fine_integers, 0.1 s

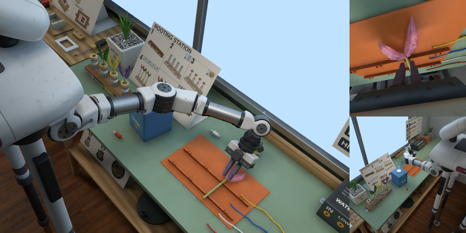R 684 -338 51, -57 -1 -82, 1 -100 0, 14. Base. Camera -21 -732 1156, 49 48 -72, 75 -66 6
68374,-33779,5112,29908,193,-9438,1359,0,0,0

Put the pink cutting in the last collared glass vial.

67652,-33818,3813,29905,244,-9395,1359,-8,15,1
